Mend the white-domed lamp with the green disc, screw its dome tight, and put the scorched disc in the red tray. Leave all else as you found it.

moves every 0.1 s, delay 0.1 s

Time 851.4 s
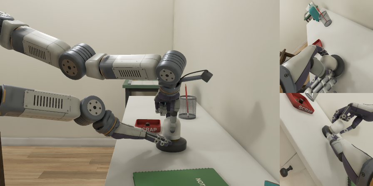C510 R500586433526596500587476544029t555604575i527643597m504654602r482645597l461622587e401523378 L526565452501600500497500400051t514487624i524421626m507420625r490457556l478459551e451515462

L504503500500513501500
L504503500500523501500e494531527
Ri502485514m505485513 L504504500500531501500e491534537
L504504501500542500500
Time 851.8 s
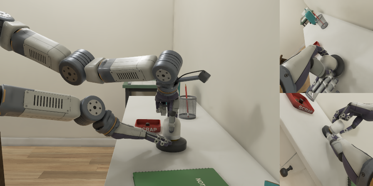C510 R500586433526596500587476544029t555604575i527643597m504654602r482645597l461622587e401523378 L526565452500600500486500401051t514486624i524421626m507420625r490457556l478459551e450521467

L504504501500550500500
L503504501500555500500
L504504500500556501500
Rm505484514 L504504500500556501500
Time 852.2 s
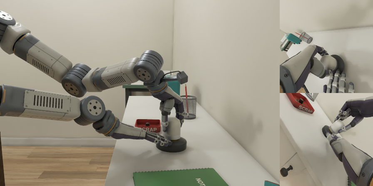C510 R500586433526597500587477544030t555604575i527644597m504654601r482645597l461622587e401523378 L526565452500600500435500424051t514487624i524421626m507421625r490457556l478459551e446534486

Ri502484515 L504504500500555500500e492501551
Rm505484515 L503504500500556500500
Rm505483515 L503504500499556500500
L503504500499555501500
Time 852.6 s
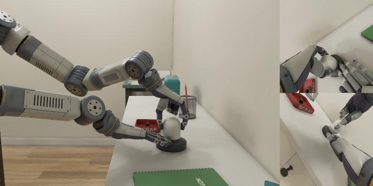C510 R500586433526597500587477544030t555604575i527644597m504653601r482645597l461622587e401523378 L526565452500600501400500498051t515487624i524421626m507421625r490457556l478459551e442536506

Ri502485514m505484515 L504504500499555501500
Rm505483515 L504504501499554500500
L504504501499553500500
Rm505484515 L504504501500553500500
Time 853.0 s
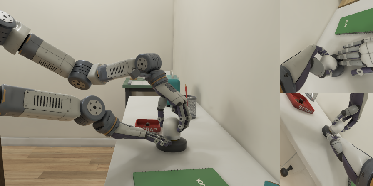C510 R500586433526597500587477544030t555604575i527644597m504653602r482645597l461622587e401523378 L526565452500600501424499566051t515487625i524421626m507421625r490457556l478459551e444531514

Ri502485513 L504504500500553500500
L503504500499546500500
L503504500500538501500
L504504500500531501500
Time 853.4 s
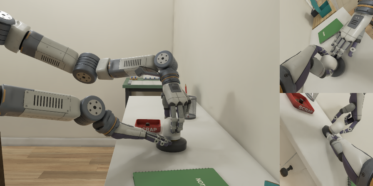C510 R500586433526597500587477544030t555604575i527643597m504654602r482645597l461622586e401523378 L526565452501600500483500599051t516487625i524421626m507421625r490457556l478459551e451523505

L504504500500527500500
L503503500500517500500
hold
hold
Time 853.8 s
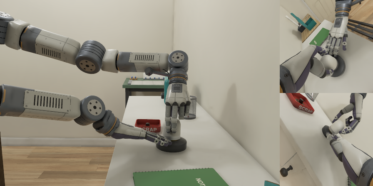C510 R500586433526597500587477544030t555604575i527643597m504654602r482645597l461622586e401523378 L526565452501600499518500598051t516487625i524421626m507421625r490457556l478459551e457512491

Ri501485514 Lt500479497i498510498m500509498
L503504500500499501500t500490499i499505499m500504499
L503504501500498501500t500501500i500499500m500499500
Rm505483515 L503503501500497500500t500502500i500498500m500498500
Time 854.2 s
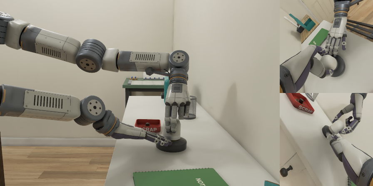C510 R500586433526596500587476544030t555604575i527643597m504654602r482645597l461622586e401523378 L526565452501600500519500598051t516487625i524421626m507421625r490457556l478459551e457511491

L503504501500494500500t501504500i500496500m500496500
L503504501500483500500t500508500i500491500m500491500r500502502l500501501
Rm506483515 L503504501500471501500m500492500r500501504l500501503
L502503501499464501500t499503500i500495500m500495500r500502507l501503504
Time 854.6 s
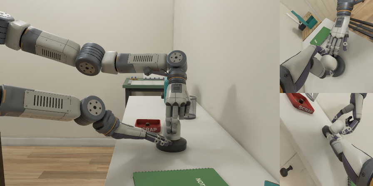C510 R500586433526596500586476544029t555604575i527643597m504653602r482645597l461622586e401523378 L526565452501600501508499600061t516492625i524416626m507416625r490457556l478459551e455516496

L503503501499459500500i499500500m500499500l501501506
L503503500499453500500r500500504l500500504e477526531
L503503499500449500500r500500502l500500502
L503502499499448500500r500500502l500500502
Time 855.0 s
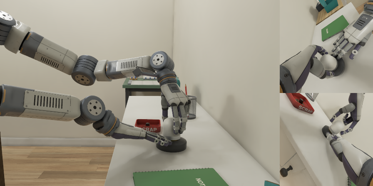C510 R500586433526596500586476544029t555604575i527643597m504653602r482645597l461622586e401523378 L526565452501600501463499593069t516495625i524411626m507411625r490459562l479461556e447527510

L503502500499446500500r500500502
L503503499499444500500r500500502l501500502
L503503499500441501500
L504503499500440501500r500501501
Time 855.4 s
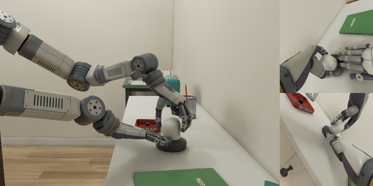C510 R500586433526596500586476544029t555604575i527643597m504653602r482645597l461622586e401523378 L526565452501600500407500538068t516495625i523412626m507411625r490459565l478461559e442534513

L504503500500439501500
L503503500500439500500
L503503500501439501500
Ri501486513 L503503500501439501500
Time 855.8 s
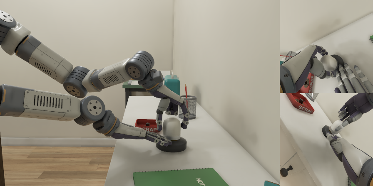C510 R500586433526596500586476544029t555604575i527643597m504653602r482645597l461622586e401523378 L526565452501600499409500459068t516495625i523412626m507411625r490460566l479461560e443537497

L503503500501442502500
L502503499501450502500
L502503499500460502500
Rm506484515 L502503500500465501500
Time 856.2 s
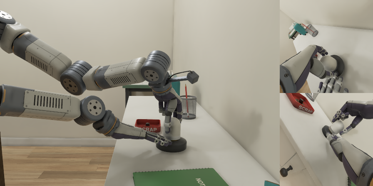C510 R500586433526596500586476544029t555604575i527643597m504653602r482645597l461622586e401523378 L527565452500600500462500408068t516495625i523412626m507411625r490460566l479461560e448528474

L502503500500475501500
L502503500501487501500
L502503500
Rl499501499
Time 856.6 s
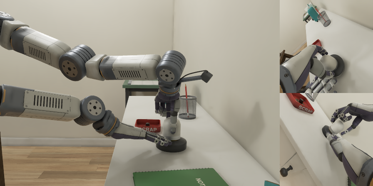C510 R500586433526596500586476544030t555604575i527643597m504654602r482645597l461622586e401523378 L526565452500600500496500400068t516495625i523412626m507411625r490460566l479461560e451515463

Rl499502498
Lt499492500i500507500m500508500
R496518497l500502498 L504504501500502500500t499489500i500511500m500512500
R496517497m506483515 L504504501500504500500t500489500i500511500m500512500
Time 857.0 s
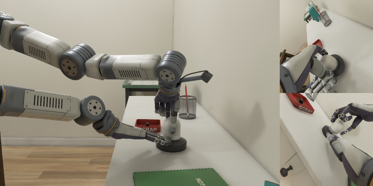C510 R500586433526596500586476544030t555604575i527643597m504654602r482645597l460623585e401523378 L526565452500600500496500400061t515492625i523415626m507415626r490460566l479461560e451515462

Rl500501498 L504503501500507500500t500492500i500504500m500505500
Rl500500499 L504503500499513501500t501496499m500502499
Rm506483515l500499501 L504503500499525501500t501488498i500504499m500505498r500500497l500500498
L503503500500536500500t502481497i499509498m500509497l501500497e490537540
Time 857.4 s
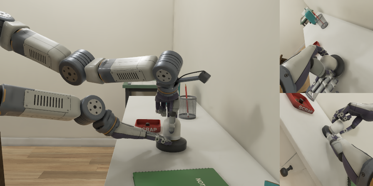C510 R500586433526597500587477544029t555604575i527643597m504653602r482645597l460624584e401523378 L526565452500600500487500401053t514488625i523420626m507420626r490460566l479461560e450520466

L503503500500545500500t502480498m500510498r500500497
L503503501500553500500t502478497i499511499m500512498r500500497l501499497
L503503501500557501500r500500497
L503503500500559500500m500511498l500500498e488514559
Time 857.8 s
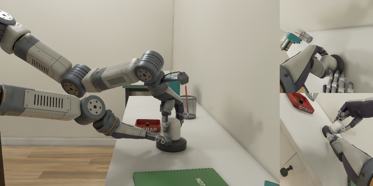C510 R500586433526597500587477544029t555604575i527643597m504653602r482645597l460623585e401523378 L526565452500600500428500430051t515487624i523421625m506421625r490460562l479461556e446533483

L503503500500560500500r500500497l500500498
L503503500499560500500
L503503500499560501500r500499497l500499498
L503503501499559501500
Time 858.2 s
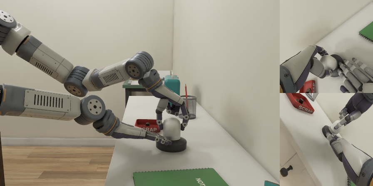C510 R500586433526597500587477544029t555604575i527643597m504653602r482645597l460623585e401523378 L526565452500600501400500493051t515487624i523421625m506421626r490460559l479460554e442537504

L503503501499558501500
L503503501499556500500r500499498l500499499e509480514
L503503501499555500500
L503503501499554501500
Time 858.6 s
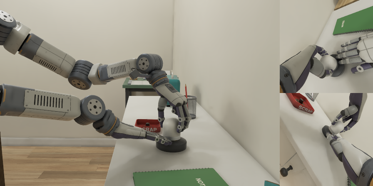C510 R500586433526597500587477544029t555604575i527643597m504653602r482645597l460623585e401523378 L526565452501600501430499571051t515487624i523421626m506421626r490459557l478459552e443531514

L504503501499552501500t500479496r500498499l500499499
L504503501499545501500
L503503501499538501500
L504503501500533501500
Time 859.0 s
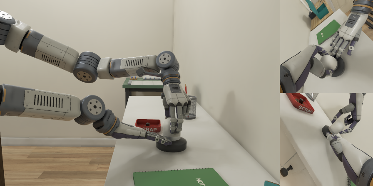C510 R500586433526597500587477544029t555604575i527643597m504653602r482645597l460623585e401523378 L526566452501600500488500599051t516487624i524421626m507421626r490457556l478458551e450523505

L503503500500527501500
Ri501487512 L503503500500515500500
hold
hold
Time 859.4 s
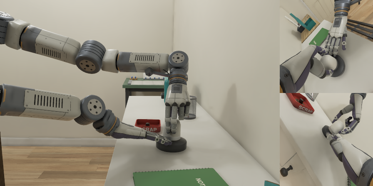C510 R500586433526597500587477544029t555604575i527643597m504653602r482645597l460623585e401523378 L526566452501600500518500598051t516487624i524421626m507421626r490457556l478458551e456512492

L503503501501500501500
hold
Rm506484514
Lt499483498i499509499m500509498
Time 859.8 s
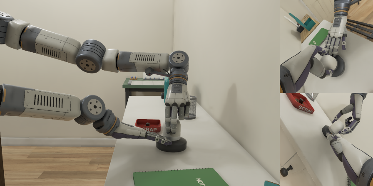C510 R500586433526597500587477544029t555604575i527643597m504653602r482645597l460623585e401523378 L526566452501600500518500598051t516487624i524421626m507421626r490457556l478458551e457512491

L503503501500499500500t499494500i500503500m500503500
L503503501500497500500t500501500i500499500m500499500
L503503501500496501500t500503500i500497500m500497500
L503503501500495501500t500504500i500495500m500495500
L504503501500485500500t500508500i500491500m500491500r500501502l500500502
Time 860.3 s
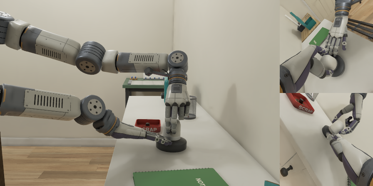C510 R500586433526597500587477544029t555604575i527643597m504653602r482645597l460623585e401523378 L526565452501600500515500599055t515489624i524419626m507419626r490457556l478458551e456513493

L503503501500472500500t500506500i500493500m500493500r500502506l501502505
L502503501499463500500t500503500i500496500r500502504l501503505
Rm506484515 L502503500499458500500m500500499r500503504l500501504
L502503499499453500500i500501500r500502504l500500502
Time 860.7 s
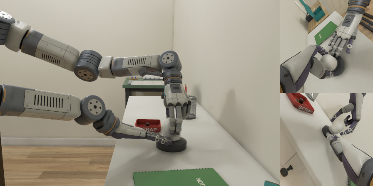C510 R500586433526597500587477544029t555604575i527643597m504653602r482645597l460623585e401523378 L526566452501600501484499599069t515495624i524411626m507411626r490459560l478460555e451522504

L502502499499449501500l500500502
L502502499499448501500e485517513
L503503499499447500500r500500502l500500502
L503503499500444500500r500499501
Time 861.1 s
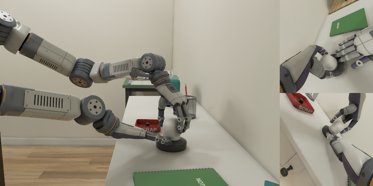C510 R500586433526597500587477544030t555604575i527643597m504654602r482645597l460623585e401523378 L526565452500600501427499568068t515495624i524412626m507412625r490461564l478460558e444530515

L503503500500441500500r500499502l501501502
Rm506483515 L504503500500439501500
L504503500500439501500
L503503499500439501500
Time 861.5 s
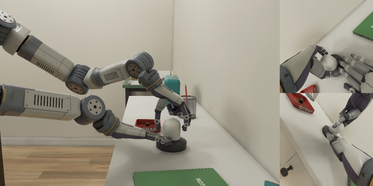C510 R500586433526597500587477544030t555604575i527643597m504654602r482645597l460623585e401523378 L526566452500600500400500508068t515495624i524412626m507412625r490460566l479461559e442536507

L502503499501439501500
L502503499501439501500
L502503499501443501500
L502503499501451501500
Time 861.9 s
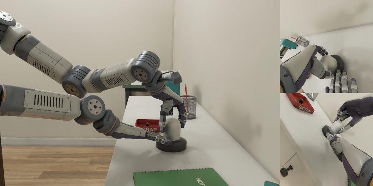C510 R500586433526597500587477544029t555604575i527643597m504653602r482645597l460623585e401523378 L527565452501600499425500433068t515495624i524412626m507412625r491460566l479461560e446534485

L502503500501459502500
L502503500500465502500
L501503500500475501500
L501502499500488501500
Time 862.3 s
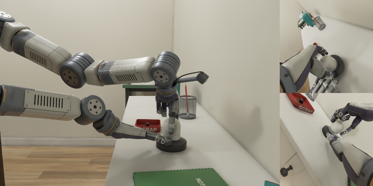C510 R500586433526597500587477544029t555604575i527643597m504653602r482645597l460623585e401523378 L527566452500600500480500402068t515495624i524412626m507412625r491460566l479461560e450520466

L502503500
hold
hold
L503503500500502500500t500491500i500507500m500508500
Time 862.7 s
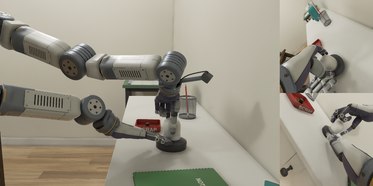C510 R500586433526597500587477544029t555604575i527643597m504653602r482645597l460623585e401523378 L526565452500600500496500400068t515495624i524412626m507412625r491460566l479461560e451515463

L503503501500503500500t500488500i500511500m500512500
L503503501500506500500t500488500i500511500m500512500
Ri500488512 L503503501500511500500t500499500i500500499m499500500
L503503501500523500500t500491499i499500499m500502499r500500498l500500498e495529527
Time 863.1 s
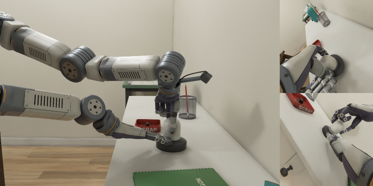C510 R500586433526597500587477544029t555604575i527643597m504653602r482645597l460623585e401523378 L526565452500600500492500400053t515488625i524420626m507420625r491460566l479461560e451518464

L503503501500535501500t501483498i499504499m500505498r500500497l500500497
L503504501500544501500t501480497i499508499m500509498l501500497
Ri500488511 L503503502500551500500r500500497l501500497
L503503502500556500500t500479496i499510499m500511498r500500497e487524560
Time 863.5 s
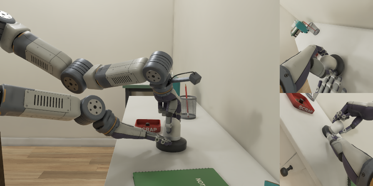C510 R500586433526597500587477544030t555604575i527644597m504654602r482645597l460623585e401523378 L526566452500600500453500412051t516486624i523420625m506420625r491460564l479461557e448530477

L503503502500559500500l500500497
Ri501487512 L503503502500559500500r499500497
L503503502500560500500l500500498
L503503501500560500500t499479497r500500497l500499498
